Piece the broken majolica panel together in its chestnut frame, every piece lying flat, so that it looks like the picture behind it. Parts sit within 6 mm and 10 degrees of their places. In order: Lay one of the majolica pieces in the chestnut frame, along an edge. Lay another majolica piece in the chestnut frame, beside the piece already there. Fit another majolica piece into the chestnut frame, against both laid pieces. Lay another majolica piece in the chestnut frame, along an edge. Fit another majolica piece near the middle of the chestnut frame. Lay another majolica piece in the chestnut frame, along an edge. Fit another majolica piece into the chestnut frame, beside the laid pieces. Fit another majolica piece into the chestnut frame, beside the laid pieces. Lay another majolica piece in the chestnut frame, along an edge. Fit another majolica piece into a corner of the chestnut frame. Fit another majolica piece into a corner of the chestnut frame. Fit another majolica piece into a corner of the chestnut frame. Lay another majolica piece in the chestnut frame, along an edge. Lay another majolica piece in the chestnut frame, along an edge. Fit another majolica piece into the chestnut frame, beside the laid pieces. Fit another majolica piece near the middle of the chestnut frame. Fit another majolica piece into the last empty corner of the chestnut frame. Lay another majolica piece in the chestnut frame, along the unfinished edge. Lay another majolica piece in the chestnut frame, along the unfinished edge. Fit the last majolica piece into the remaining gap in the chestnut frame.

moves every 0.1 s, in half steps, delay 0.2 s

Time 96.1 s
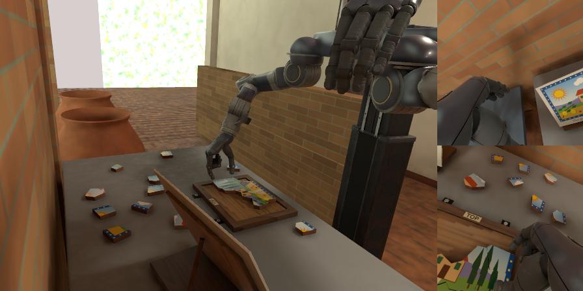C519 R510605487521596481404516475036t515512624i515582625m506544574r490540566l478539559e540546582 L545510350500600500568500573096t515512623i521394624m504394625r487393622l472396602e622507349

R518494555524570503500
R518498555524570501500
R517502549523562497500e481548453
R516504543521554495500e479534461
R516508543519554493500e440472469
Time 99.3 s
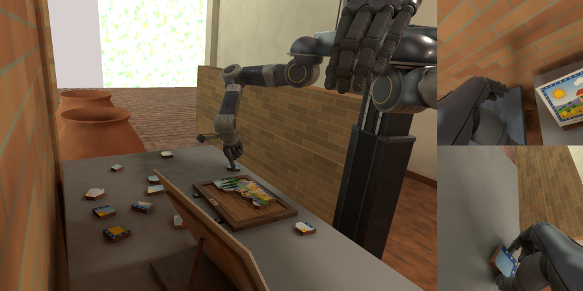C519 R523616528531595500500500600022t515521624i515572625m506544574r490540566l478539559e519533568 L545510350500600500568500573096t515512623i521394624m504394625r487393622l472396602e622507349

Rt501515497m500500497r500500497
R502486502i502487497m500500497r500500497l500500498
R502462502m500500497l500501498
R492450485500484500500m500500497r500500497l501501498e477450480
R482454459500456500500t501514497m500500497l500501498e450440438
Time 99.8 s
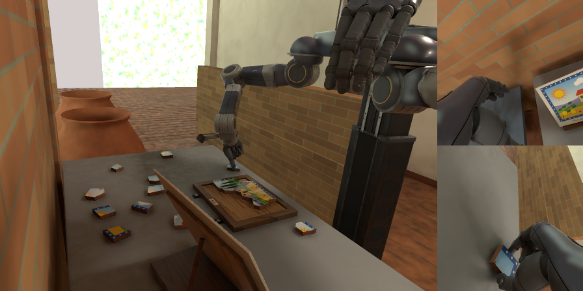C519 R523614528531595500500500600020t515523624i515571625m506544569r490540561l479540555e519531569 L545510350500600500568500573096t515512623i521394624m504394625r487393622l472396602e622507349

R472464439500434500500m500500497r500501497l500501498e447456420
R470476429500426500500
R468484427500422500500m500500497l500501498
R468490429500420500500m500501498r499501498e471480425
R470494431500422500500e478476432
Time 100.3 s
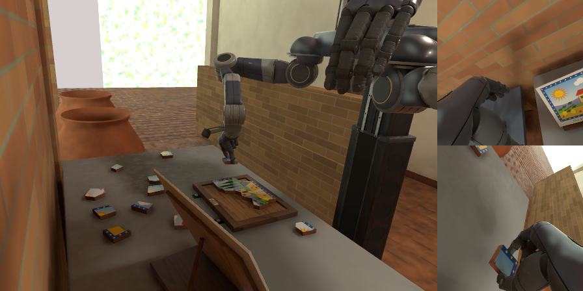C519 R517605517528595513457500590020t515523624i516571625m506544565r490541558l479541553e509522553 L545510350500600500568500573096t515512623i521394624m504394625r487393622l472396602e622507349

R472498431500422502500e485476439
R470502431498420502500e490480456
R470506429498422500500e495488467
R470508431498422500500e498482475
R469510433498422500500e500480484
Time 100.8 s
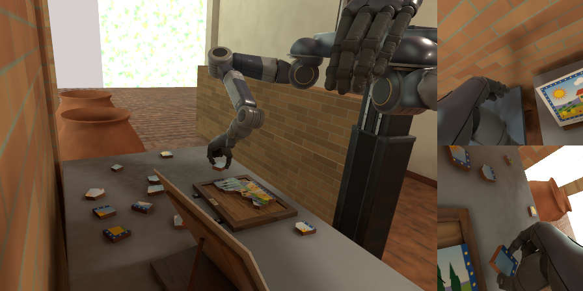C519 R506603495509595530404500529020t515523624i516571625m506545563r490542556l478542551e503515534 L545509350500600500568500573096t515512623i521394624m504394625r487393622l472396602e622507349

R471510437498424502500e501476492
R474512442498428502500e503480496
R479512452498440500500e503492510
R483508467498458500500e502510525
R490504484498476500500e502516525
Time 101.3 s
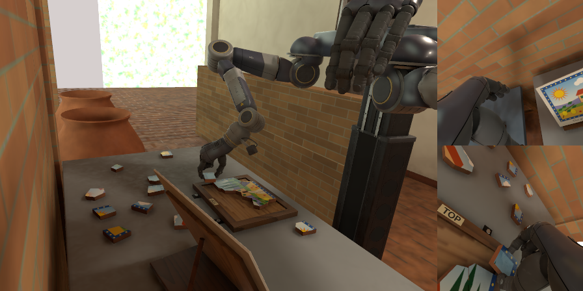C519 R498606479489595530407500464020t515523624i516571625m506545563r490542556l478542551e503511531 L545510350500600500568500573096t515512623i521394624m504394625r487393622l472396602e622507349

R497502495
hold
hold
hold
R501504504500504500500
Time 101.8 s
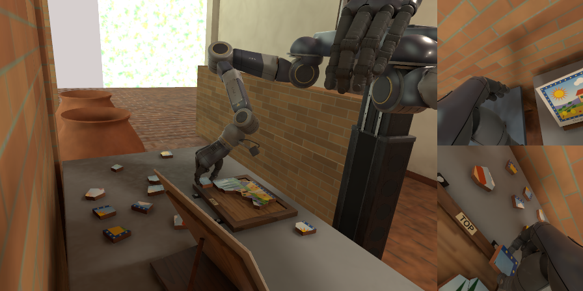C519 R495608473483595526416500445020t515523624i516571625m506545563r490542556l478542551e504512534 L545510350500600500568500573096t515512623i521394624m504394625r487393622l472396602e622507349

R501510504500506500500
R499514504498506500500t503514497i501487497r500501499
R499514504
R502510502
R502508502
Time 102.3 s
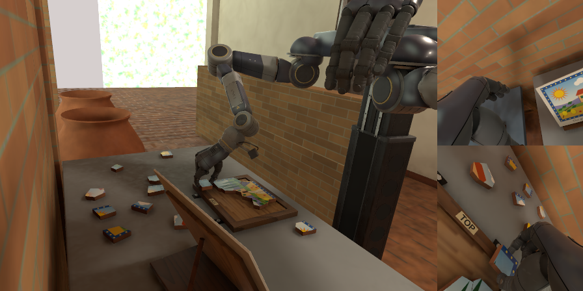C519 R495610474484595526414500449020t515523624i516571625m506545563r490542556l478542551e503515534 L545510350500600500568500573096t515512623i521394624m504394625r487393622l472396602e622507349

hold
hold
Rt500511498i501490498
R500500502498500500500t500504500i500497500
R500500502500500498500t500499500i500501500
R500500502503500496500t500498500i500502500
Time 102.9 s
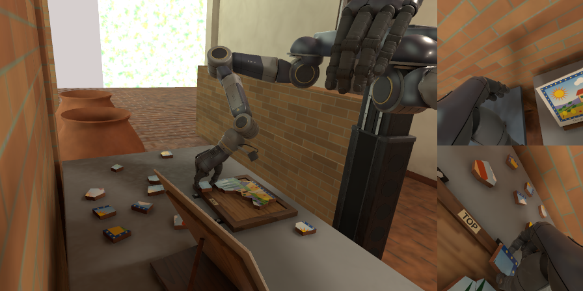C519 R495612474484595526414500449020t516523624i515571625m506545563r490543556l478542551e503516534 L545510350500600500568500573096t515512623i521394624m504394625r487393622l472396602e622507349

R500496500507500493500t500498500i500502500
R498494498510500487500
R499492496511500483500
R501492496509500481500e502478488
R506494501506500489500t500499500m500500502r500499501l500499501e501484492
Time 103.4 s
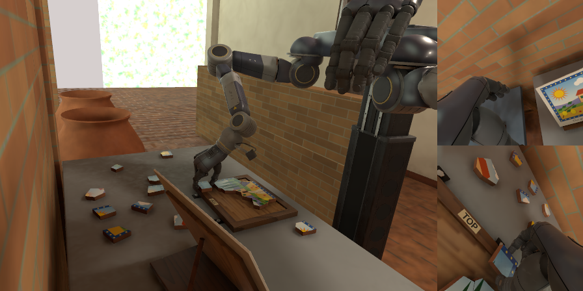C519 R495611473490595531414508449024t516520625i515574625m506545563r490543556l478542551e503514533 L545510350500600500568500573096t515512623i521394624m504394625r487393622l472396602e622507349

R513496508503500496500m500499505r500497503l500500503
R516498512i500501500m500500506r500498506l500499504
R516500514t499499500m500499505
R516502512m500499504
R515502510r500500502l500500502
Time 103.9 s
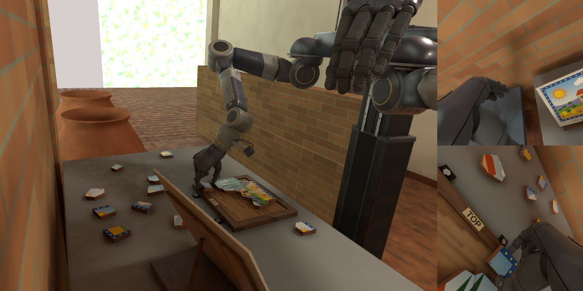C519 R497610474498594535415518449025t516519625i515574625m506544567r490540559l478541553e503511532 L545510350500600500568500573096t515512623i521394624m504394625r487393622l472396602e622507349

R511502510r500500502
R509502507
R505500505l501499501
hold
hold
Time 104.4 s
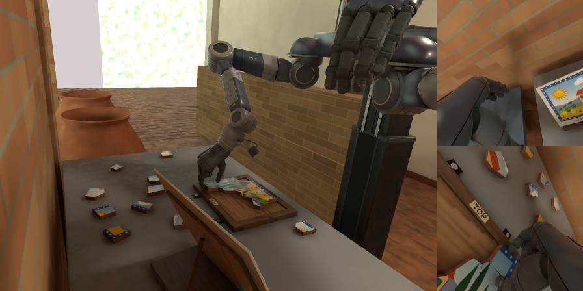C519 R501611476498594535415517450026t515519625i515575625m506543571r490540563l478541557e503512533 L545510350500600500568500573096t515512623i521394624m504394625r487393622l472396602e622507349

R500494502t500496500i500503500
R498486498498500500500t500491500i500508500m500500502r500500501l500500501e500482498
R492472489494500499500i500508500r500500502e504476503
R479460475490500497500i500506500
R461452448480502495500m500501501l500500501
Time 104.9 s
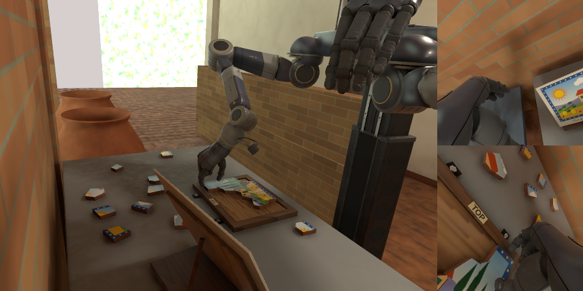C519 R500608476499594534416517449033t515514625i515580625m506543572r490540564l478540558e504510533 L545509350500600500568500573096t515512623i521394624m504394625r487393622l472396602e622507349

R443448419473502492500r500500501e502490502
R433456405467502491500e499504496
R428466399463502491500m500500501l501499501e495522491 L502500502
R428482397461500488500e491544480
R426496396461500490500e489558468
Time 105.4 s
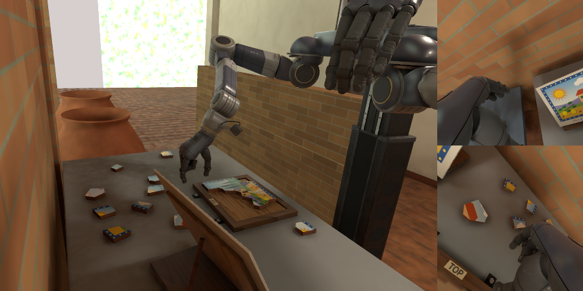C519 R484596452507599509416510447039t515510625i515584625m506544574r490540566l478540559e504508534 L545510350500600500568500573096t515512623i521394624m504394625r487393622l472396602e622507349

R430508401463500491500e490568458
R434516410467500491500e495568453
R449516432473500494500
R468512455482498495500
R487508480490498499500
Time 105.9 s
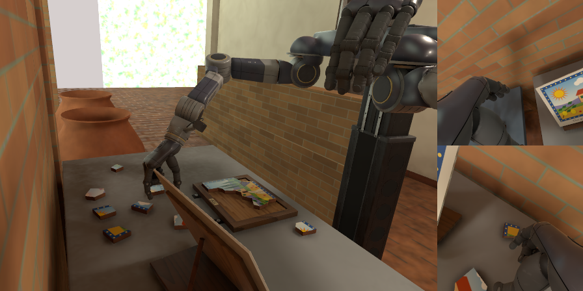C519 R466597425516596478416502445039t515510625i515584625m506544575r490540566l479539560e502524523 L545510350500600500568500573096t515512623i521394624m504394625r487393622l472396602e622507349

R499504496
hold
hold
hold
hold
B502497503
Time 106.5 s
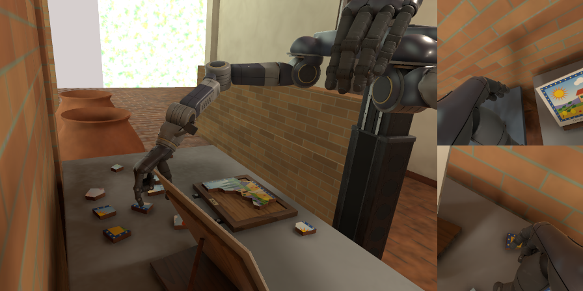C519 R464598422517595474417500444039t515510625i515584625m506544575r490540566l479539560e502527522 L545510350500600500568500573096t515512623i521394624m504394625r487393622l472396602e622507349

B506489510
B513479520
B519468530
B525459539
B530452546
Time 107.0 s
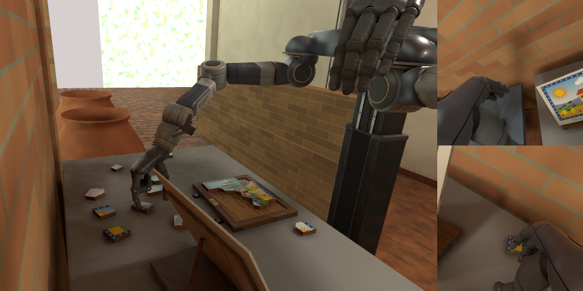C519 R461598420518595475420500440039t515510625i515584625m506544575r490540566l479539560e493528522 L546510352499600500564500577096t515512623i521394624m504394625r487393622l472396602e621507356

B533449549
B533448550
B532449550
B530453547
B526459540
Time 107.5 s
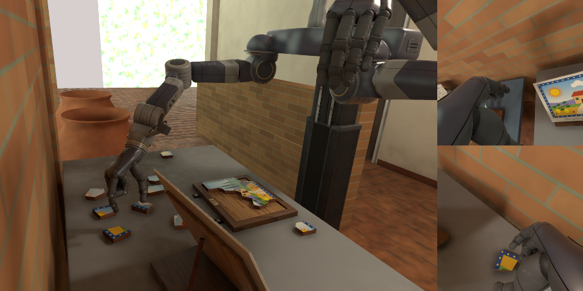C519 R448599415523595479431500427039t515510625i515584625m506544575r490540566l479539560e467528520 L544510362500600500550500586096t515512623i521394624m504394625r487393622l472396602e619507375

B521467532
B514476523
B507487513
hold
hold
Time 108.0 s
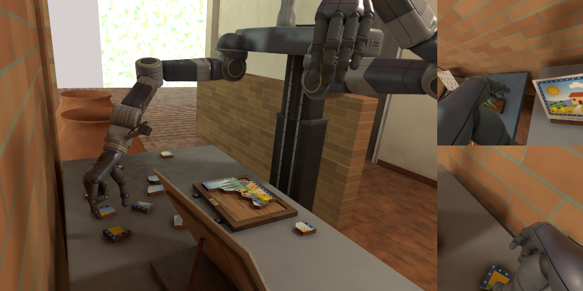C519 R440599408525595482441500419039t515510625i515584625m506544575r490540566l479539560e443527515 L541510369500600500539500592096t515512623i521394624m504394625r487393622l472396602e615507394

hold
hold
hold
hold
hold
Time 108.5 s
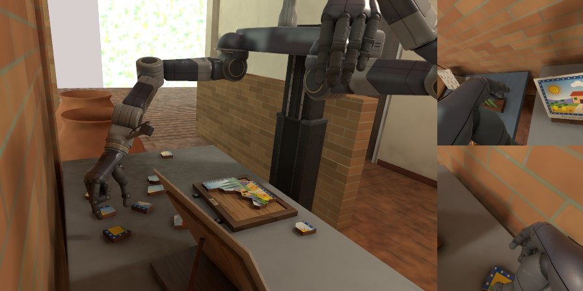C519 R441599408525595482441500419039t515510625i515584625m506544575r490540566l479539560e443527515 L543510368500600500539500592096t515512623i521394624m504394625r487393622l472396602e615507394

hold
hold
hold
R501520508
R500542512
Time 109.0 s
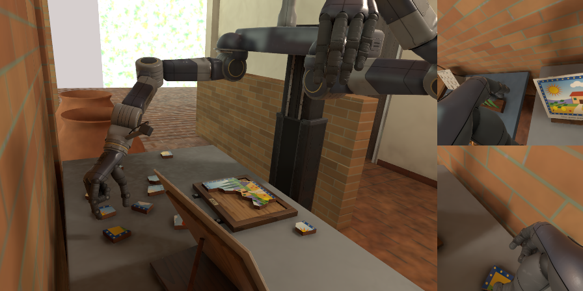C519 R441599408525595482441500419039t515510625i515584625m506544575r490540566l479539560e443527515 L543510368500600500539500592096t515512623i521394624m504394625r487393622l472396602e615507394

R500548512
R501540510
R503522507
R501506504
hold
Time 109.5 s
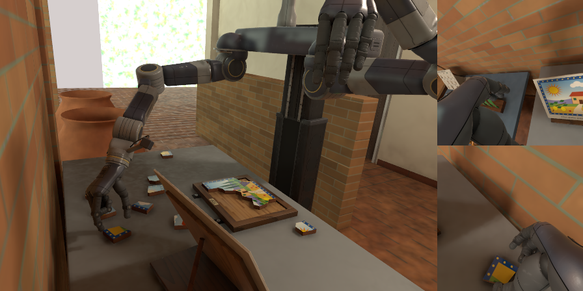C519 R441609410525595482441500419039t515510625i515584625m506544575r490540566l479539560e443534515 L542510368500600500539500592096t515512623i521394624m504394625r487393622l472396602e615507394

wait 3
R502508502t500504500i500495500e503502494
R501518504e503502490
R501522504i500495500e505512495
R502518502t500503500i500495500
R502516502t500503500i500495500
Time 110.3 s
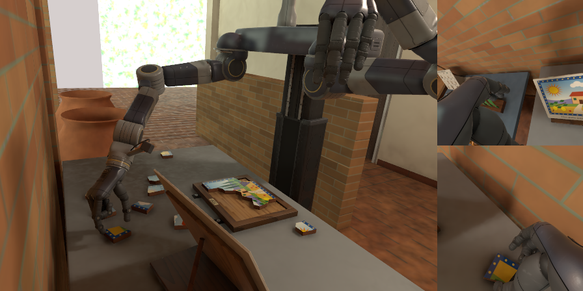C519 R441612410525595482441500419034t515513625i515580625m506544575r490540566l479539560e444535515 L542510368500600500539500592096t515512623i521394624m504394625r487393622l472396602e615507394

R502514502t500503500i500495500
R501510504t500504500i500495500
R501508504t500504500i500495500
Rt500505500i500495500
Rt500502500i500498500
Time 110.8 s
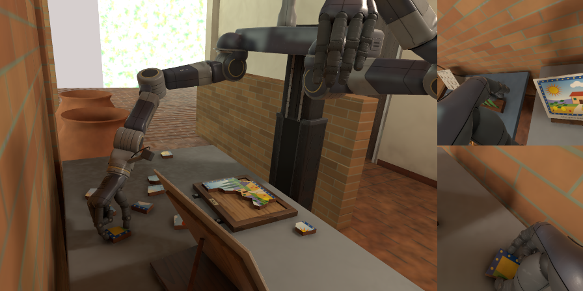C519 R442616410525595482441500419028t515516625i515574625m506544574r490540566l479539560e445537514 L542510368500600500539500592096t515512623i521394624m504394625r487393622l472396602e615507394

Rt500508499i501493499m500500498r500500498l500500499
Rt501513497i502487497m500500497r500500497l500500497
Rt501514497i502486497m500500497l501500497
R502496502t501515497i502484496m500500497r500500497
R503476505500498500500m500500497r500500497l501501497
R512456512500492500500m500500497
R541458538500466500500i501485497m500500497r500500497
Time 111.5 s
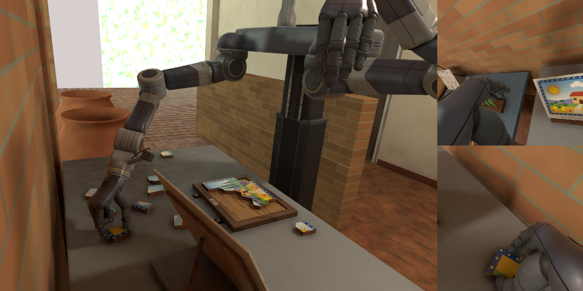C519 R442616410525595482441500419024t515519624i516572625m506544571r490540563l479539557e444537515 L542510368500600500539500592096t515512623i521394624m504394625r487393622l472396602e615507394

R569468565500440500500m500500497r500501497l500500498e483506564
R586472577500426500500e488522567
R593474580500420498500m500500497r500501497l500500498e496530556
R595476581500420498500e502532545
R595478581500420498500e504526531
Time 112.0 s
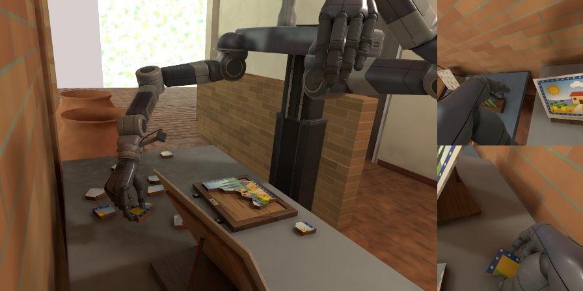C519 R457606425530595495483500401024t515519624i515572625m506544566r490541558l479540553e441538530 L542510369500600500539500592096t515512623i521394624m504394625r487393622l472396602e615507394

R597484583500418498500m500501498r499501499l500501499e504520513
R597490583500418498500e504514501
R595494583500420498500e506514489
R597498583502420498500r500502499l500501499e505510479
R599502583502420498500e507508467
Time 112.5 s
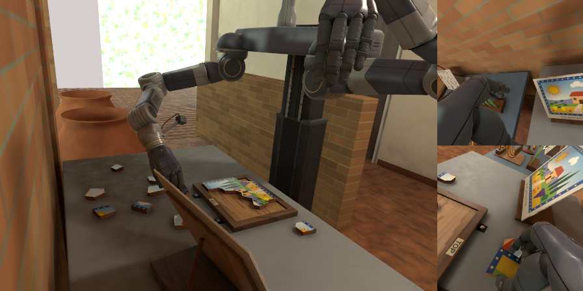C519 R483602447525595517556500417025t515519624i515572625m506545563r490542556l478541551e442543534 L542510368500600500539500592096t515512623i521394624m504394625r487393622l472396602e615507394

R599506583502418498500e508504457
R599508585500420498500e511504449
R599510585500420500500e515506440
R599512585500420500500e523508427
R595512585502422500500e530508419
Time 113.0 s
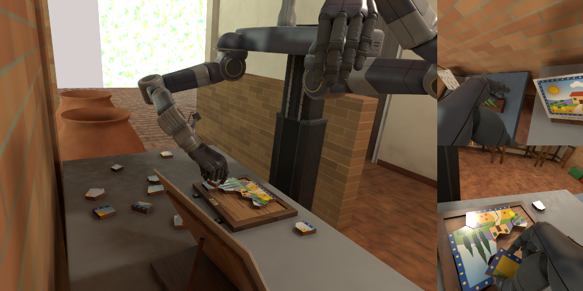C519 R509603470507595530597500478025t515519624i515572625m506545563r490543556l478542551e444544522 L542510368500600500539500592096t515512623i521394624m504394625r487393622l472396602e615507394

R587512579502430500500e538510419
R577512570500438500500e546512422
R561510555500450498500e544512436
R544508543500464498500e537510451
R525504524500480500500
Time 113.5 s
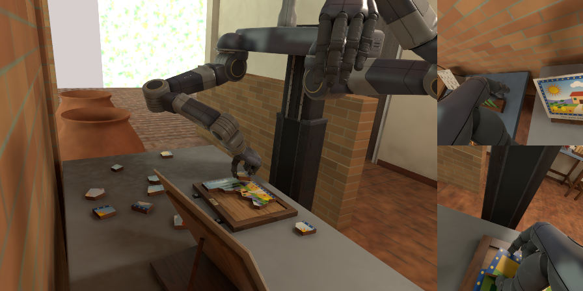C519 R531607490486595527590501544025t515519624i515572625m506545563r490543556l478542551e455546501 L543510368500600500539500592096t515512623i521394624m504394625r487393622l472396602e614507394

R507500509500494500500
hold
hold
R502506502
R501512504
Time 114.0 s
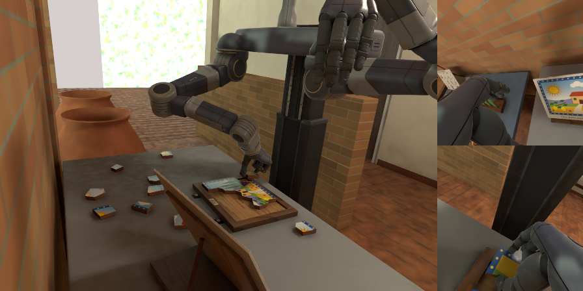C519 R535608494483595526584500555025t515519624i515572625m506545563r490543556l478542551e457547498 L542510368500600500539500592096t515512623i521394624m504394625r487393622l472396602e614507394

R501512504
R500512502
R500512502
R499508504
R501504504
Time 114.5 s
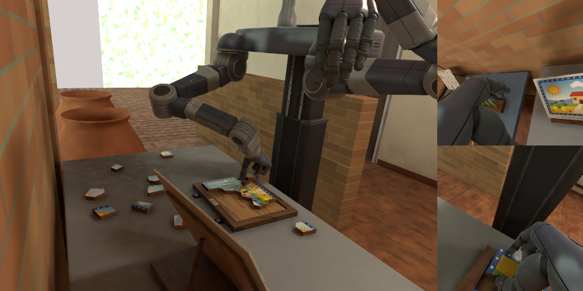C519 R536611495483595526584500555025t515519624i515572625m506545563r490543556l478542551e458549498 L543510368500600500539500592096t515512623i521394624m504394625r487393622l472396602e614507394

R502500502
hold
R500500502
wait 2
Rt500508499i501492499
R500500502502500500500t500501500i500499500
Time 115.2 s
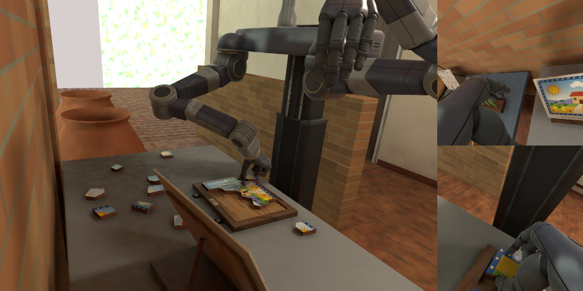C519 R536612495483595526584500554025t515519624i515572625m506545563r490543556l478542551e458549498 L542510368500600500539500592096t515512623i521394624m504394625r487393622l472396602e614507394

R500500502500500500500t500498500i500501500
R502498502496500501500t500497500i500503500
R502496502493500507500t500497500i500503500
R504494501490500515500
R506492499489500517500t500499500i500503500m500499503r500498502l500499502
R507492497489500517500t500501500m500499507r500499504l500499503
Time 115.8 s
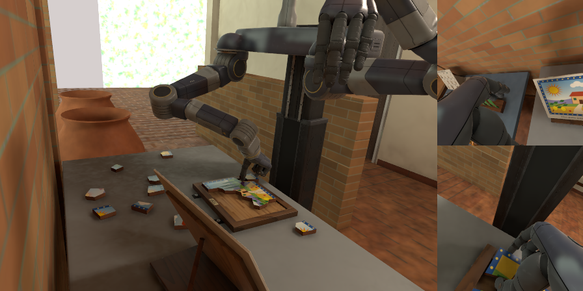C519 R536611495481595524584503554029t515516624i515575626m506545563r490543556l478542551e458548498 L542510368500600500539500592096t515512623i521394624m504394625r487393622l472396602e614507394

R499496496m500498507r500498507l501498506
R488498496497500504500m500500506l501499504e494486499
R482500495m500500505r500500504
R482502497r500500502l500500502
R482502497r500500502
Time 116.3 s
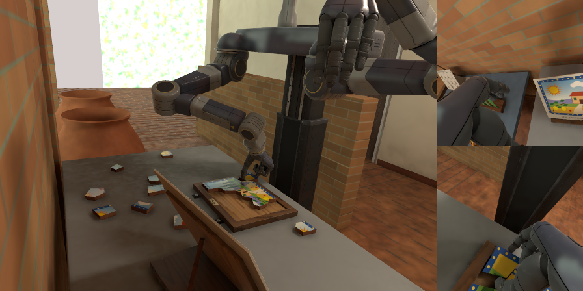C519 R535610493470594518583516554030t515516624i515578626m506543570r490541562l478540556e460544493 L543510368500600500539500592096t515512623i521394624m504394625r487393622l472396602e614507394

R484500498
R488500498r500500502l500500502
R492502499r500499501
hold
R498500502l501499501
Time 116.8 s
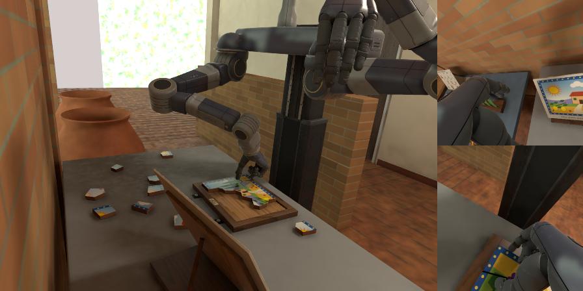C519 R530610491470594518583516554030t515516624i515578626m506543574r490541565l478540558e457543496 L542510368500600500539500592096t515512623i521394624m504394625r487393622l472396602e614507394

hold
hold
R502494502t500496500i501503500
R501486504t500489500i501512500
R492478513500506500500r500500501
